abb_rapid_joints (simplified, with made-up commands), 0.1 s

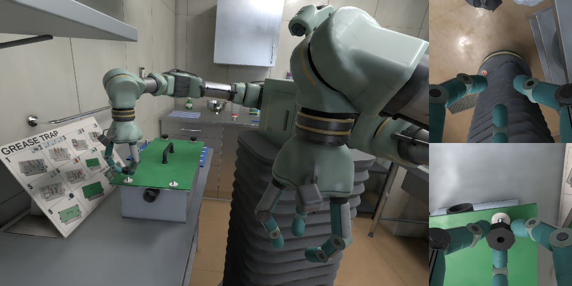R joints 96 9 -93 70 -119 109 -100, 569 -8 197, -1 2 -100, 59 -81 -2, 26, tips 0 -20 146, 19 11 146, -19 10 146. L joints 105 87 -79 132 -125 139 -15, 287 409 275, 0 0 -100, 99 -17 0, 34, tips 0 25 147, 21 -13 146, -22 -13 147. Torso joints 433. Base. Camera 469 618 492, -24 -92 -32, -97 23 7
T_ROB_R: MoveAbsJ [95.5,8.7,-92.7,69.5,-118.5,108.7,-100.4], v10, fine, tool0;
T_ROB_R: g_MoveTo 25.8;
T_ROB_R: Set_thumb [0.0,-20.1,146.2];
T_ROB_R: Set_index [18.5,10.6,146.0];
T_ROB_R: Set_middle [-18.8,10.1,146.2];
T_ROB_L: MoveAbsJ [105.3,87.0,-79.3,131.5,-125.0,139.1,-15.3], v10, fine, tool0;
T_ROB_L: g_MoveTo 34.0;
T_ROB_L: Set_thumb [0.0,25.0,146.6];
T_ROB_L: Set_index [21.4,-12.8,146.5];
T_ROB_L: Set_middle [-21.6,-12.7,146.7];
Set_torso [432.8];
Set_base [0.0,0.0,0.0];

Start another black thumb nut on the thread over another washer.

T_ROB_R: MoveAbsJ [93.6,8.8,-93.0,69.8,-119.2,106.9,-99.4], v150, fine, tool0;
T_ROB_R: g_MoveTo 10.9;
T_ROB_R: Set_thumb [0.0,-11.3,142.6];
T_ROB_R: Set_index [9.2,4.1,140.9];
T_ROB_R: Set_middle [-10.4,3.4,142.4];
T_ROB_L: g_MoveTo 34.2;
T_ROB_L: Set_thumb [0.0,25.6,146.3];
T_ROB_L: Set_index [21.7,-12.7,146.6];
T_ROB_L: Set_middle [-22.1,-12.8,146.5];
Set_base [0.0,0.1,0.0];
